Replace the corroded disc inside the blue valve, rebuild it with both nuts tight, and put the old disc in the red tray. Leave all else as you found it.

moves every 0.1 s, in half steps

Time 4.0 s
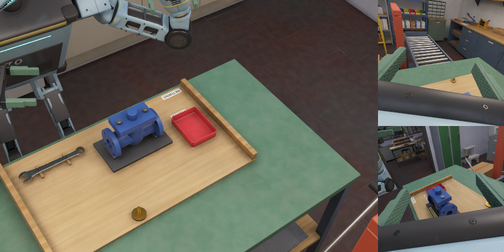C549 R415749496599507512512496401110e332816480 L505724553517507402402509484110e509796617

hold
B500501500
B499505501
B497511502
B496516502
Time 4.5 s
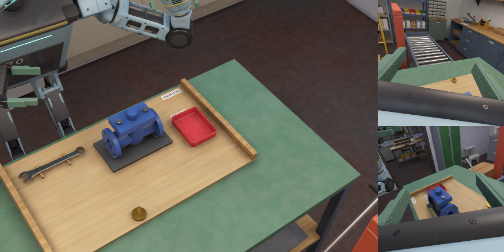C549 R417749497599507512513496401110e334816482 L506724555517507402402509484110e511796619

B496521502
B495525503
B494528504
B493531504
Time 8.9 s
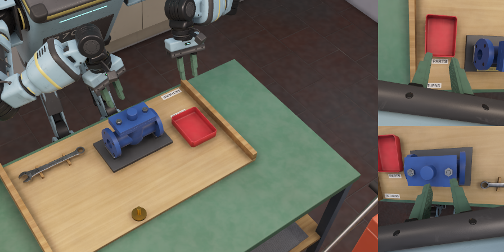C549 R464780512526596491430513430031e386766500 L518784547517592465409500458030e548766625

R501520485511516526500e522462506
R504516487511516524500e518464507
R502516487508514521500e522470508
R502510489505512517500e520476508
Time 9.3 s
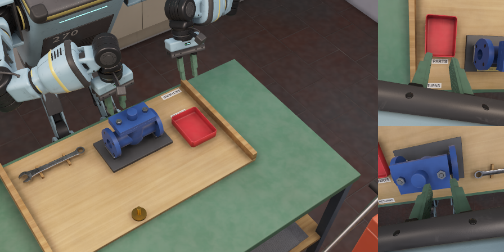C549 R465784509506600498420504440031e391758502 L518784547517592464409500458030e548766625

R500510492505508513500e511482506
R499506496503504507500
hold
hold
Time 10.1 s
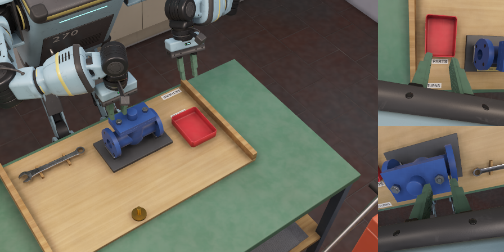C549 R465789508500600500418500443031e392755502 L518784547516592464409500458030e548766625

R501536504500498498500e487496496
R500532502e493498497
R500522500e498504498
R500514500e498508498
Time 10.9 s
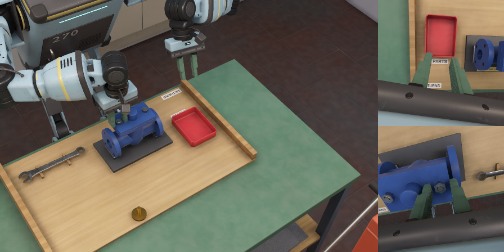C549 R465797509500600500418500442031e390756502 L518784547516592464409500458030e548766625

R500500502500500500470
R500500502500492500500
R500500500500456500500
R500500498500414502500
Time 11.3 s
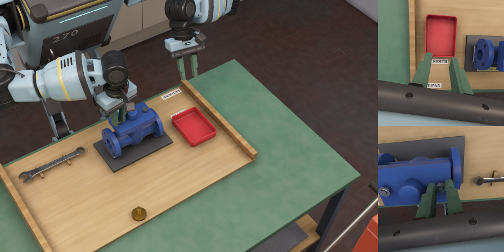C549 R465797509500600500434500425017e390756502 L518784547516592464409500458030e548766625

R500500500500396502500
R500500500500394500500
R500500500500392500500
R500500500500394500500
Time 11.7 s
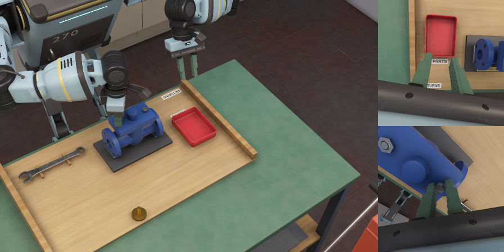C549 R465797509500600500510500400017e390757502 L518784547516592464409500458030e548766625

R500500500500394500500
R500500500500394502500
R500500500500392502500
R500500502500392500500
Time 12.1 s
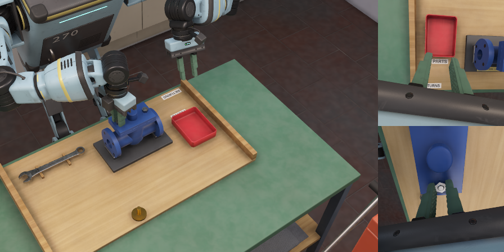C549 R465797509500600500579500439017e391758502 L518784547516592464409500458030e548766625

R500500502500392500500
R500500502500394502500
R500500502500392502500
R500500502500394502500e498494500 L500500500
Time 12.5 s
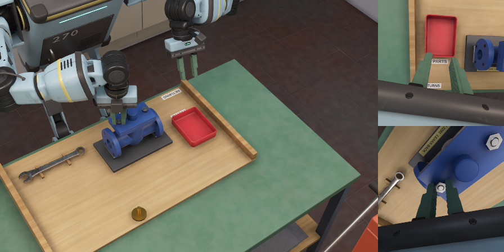C549 R466797509501600500600500507017e391759502 L518784547516592464409500458030e548766625

R498500502500394502500
R498500502500394502500
R498500500500392502500e498484500
R498500500500396502500
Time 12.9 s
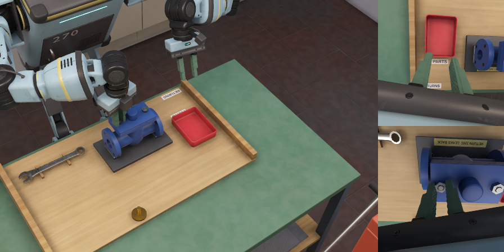C549 R466797509501600500556500583017e390757502 L518784547516592464409500458030e548766625

R498500500500420502500
R498500500500444502500
R498500500500464502500
R498500500500478502511
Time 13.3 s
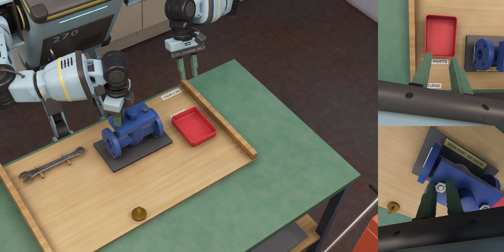C549 R466797509500600500520500598017e390757502 L518784547516592464409500458030e548766625

R498500500500490500500
R498500500500496500500
hold
R502500500500508500500
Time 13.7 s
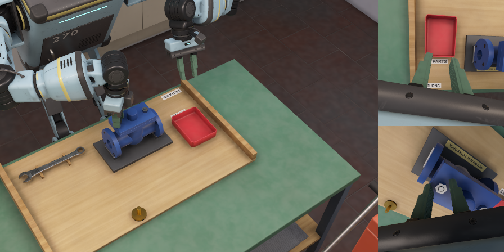C549 R465797509500600500517500599028e390757502 L518784547516592464409500458030e548766625

R502500500500546500500e498494500
R500500500500586500500
R498500500500602500500
R500500500500606500500
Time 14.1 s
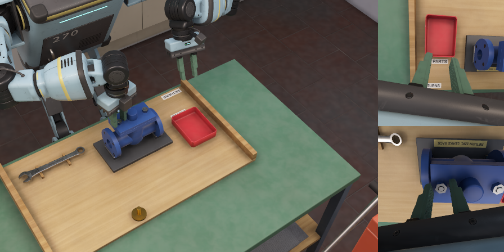C549 R465797509500600500572500569028e390756502 L518784547516592464409500458030e548766625

R500500500500606500500
R500500500500606498500e498488500
R500500500500604498500
R500500498500606500500
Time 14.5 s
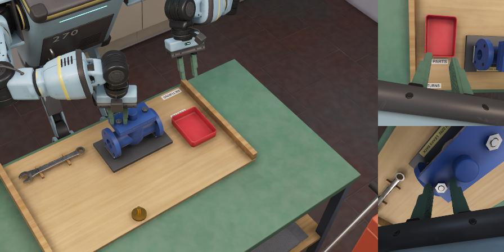C549 R465797509500600500600500506028e390754502 L518784547517592464409500458030e548765625

R500502500500606500500
R500500500500604498500
R500498500500606498500
R500500500500606500500
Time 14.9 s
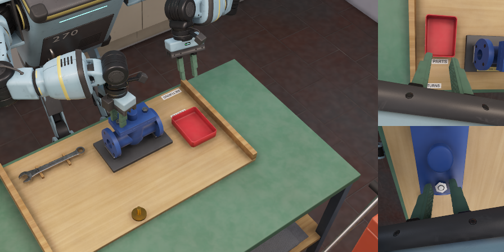C549 R465797509500600500566500425028e390754502 L518784547516592464409500458030e548766625

R500500500500604500500
R500500500500604500500e496488501
R500500500500606500500
R500500500500606498500
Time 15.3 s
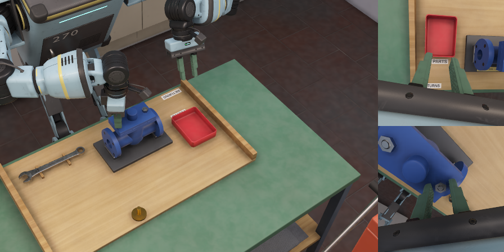C549 R465797509500600500492500400028e390752502 L518784547517592464409500458030e548766625

R500500500500604498500
R500500500500606500500
R500500500500606500500
R500500500500606500500
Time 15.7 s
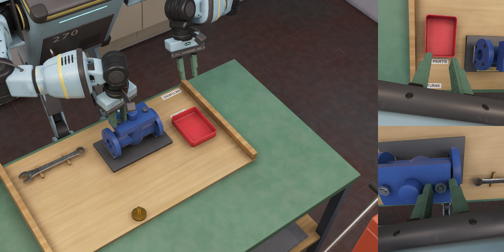C549 R465797509500600500429500429028e389751502 L518784547516592464409500458030e548766625

R500500500500604500500
R500500500500604500500e500486502
R500500500500604500500
R500498500500606500500
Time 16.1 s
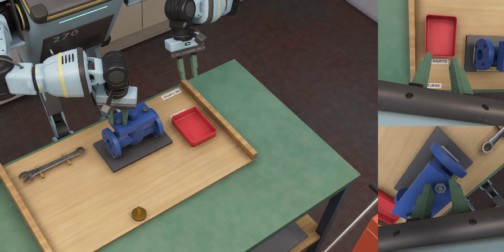C549 R465797509500600500401500512028e389749502 L518784547516592464409500458030e548766625

R500500498498606498500
R500500500498600498500
R500500500500560500500
R500500500502520500500
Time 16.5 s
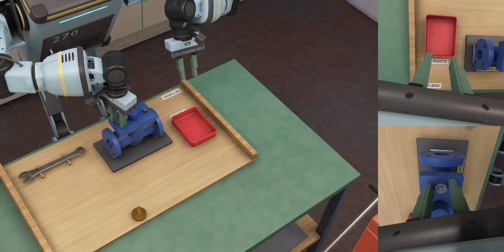C549 R465797509500600500423500564028e389748503 L518784547516592464409500458030e548766625

hold
hold
R500500500500500500473
hold
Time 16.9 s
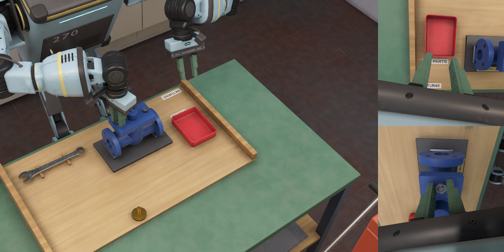C549 R465797509501600500423500564017e389748503 L518784547516592464409500458030e548766625

hold
hold
R500500500500474502500
R500500500500430502500
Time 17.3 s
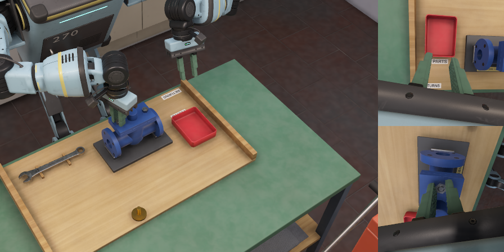C549 R465797509500600500414500552017e389748503 L518784547516592464409500458030e548766625

R500500500500400500500
R500500500500392500500
R500500502500392500500e502504500
R498500502500392500500
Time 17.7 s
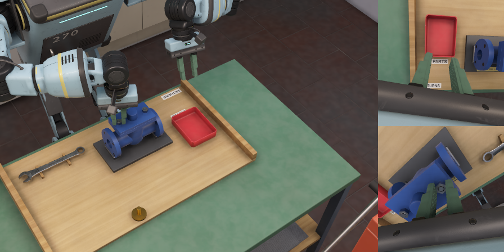C549 R466797509500600500404500473017e389750502 L518784547516592464409500458030e548766625

R498500502500390502500
R498500500500390502500
R498500500500390502500
R498500500500392502500
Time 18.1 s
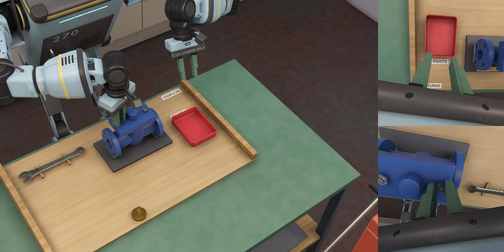C549 R466797509500600500446500416017e390752502 L518784547516592464409500458030e548766625

R498500500500392502500e500502500
R498500500500392502500
R498500500500390502500
R498500500500390502500
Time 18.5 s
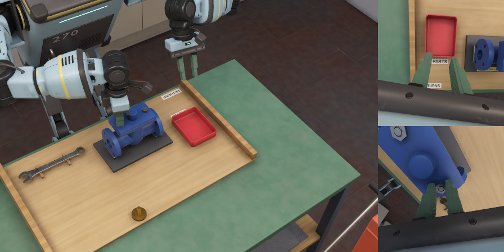C549 R466797509500600500536500407017e390753502 L518784547516592464409500458030e548766625

R498500498500392500500
R498500498500392500500
R498500498500392502500
R498500498500394502500e500500500
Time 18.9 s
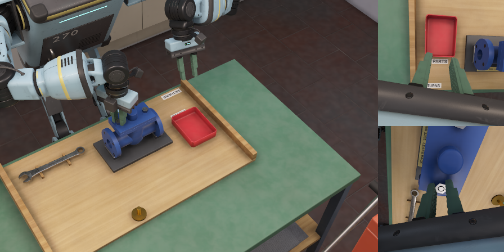C549 R466797509500600500593500463017e390755502 L518784547516592464409500458030e548766625

R498500498500392502500
R498500498500390502500
R500500498500392500500
R500500498500390500500
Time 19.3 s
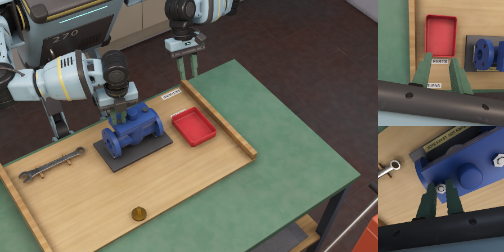C549 R465797509500600500589499545017e390755502 L518784547516592464409500458030e548766625

R500500498498390500500
R500500498498392500500
R500500498500406502500e498496500
R500500498500432502500
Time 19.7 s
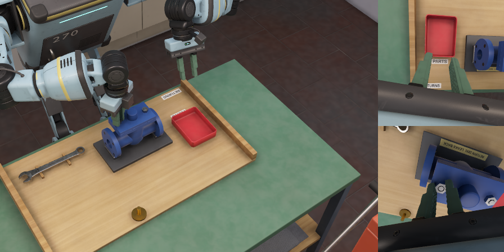C549 R465797509500600500536500593017e390756502 L518784547516592464409500458030e548766625

R500500500498456500500
R502500500498472500500
R502500500500484500511
R500500500500494500500 L500500500
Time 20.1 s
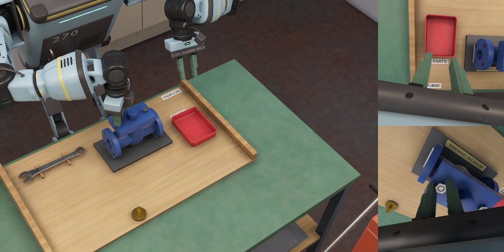C549 R465797509500600500517500599024e390756502 L518784547517592464409500458030e548766625

hold
R500500500
R500500500500524500500
R500500500500566500500
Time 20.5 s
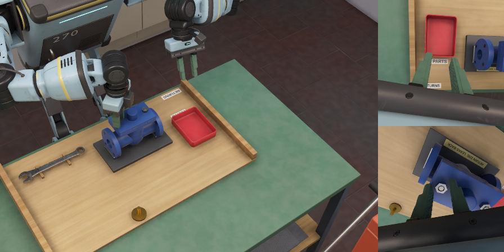C549 R465797509500600500531500595028e390756502 L518784547516592464409500458030e548766625

R500500500500596500500
R500500500500606500500
R500500500500604498500
R500500500500604498500
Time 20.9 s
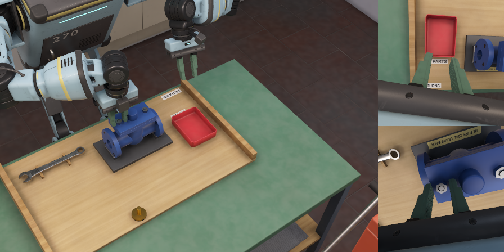C549 R465797509500600500590500544028e390756502 L518784547516592464409500458030e548766625

R500500500500606500500e496488501
R500500500500604500500
R502500500500606498500
R500502500500604498500
